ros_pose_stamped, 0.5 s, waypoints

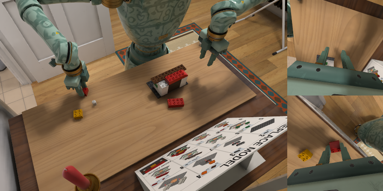R 327 -517 816, 0 0 -100, -82 57 0, 30. L 485 -8 887, 0 0 -100, 100 2 0, 39. Base. Camera 872 -528 1470, -50 28 -82, 49 87 0
right_pose: {position: {x: 0.3268, y: -0.5174, z: 0.8159}, orientation: {x: -0.462, y: 0.887, z: 0.002, w: 0.000}}
right_gripper: {position: 0.0304}
left_pose: {position: {x: 0.4850, y: -0.0079, z: 0.8870}, orientation: {x: -0.701, y: -0.714, z: 0.001, w: 0.000}}
left_gripper: {position: 0.0394}
base: {forward: 0.0000, left: 0.0000, turn_left: 0.000}

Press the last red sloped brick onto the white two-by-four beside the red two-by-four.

right_pose: {position: {x: 0.3376, y: -0.4988, z: 0.8482}, orientation: {x: -0.471, y: 0.882, z: 0.001, w: 0.000}}
right_gripper: {position: 0.0206}
left_pose: {position: {x: 0.4847, y: -0.0080, z: 0.8871}, orientation: {x: -0.700, y: -0.714, z: 0.001, w: 0.000}}
base: {forward: 0.0000, left: 0.0001, turn_left: 0.000}
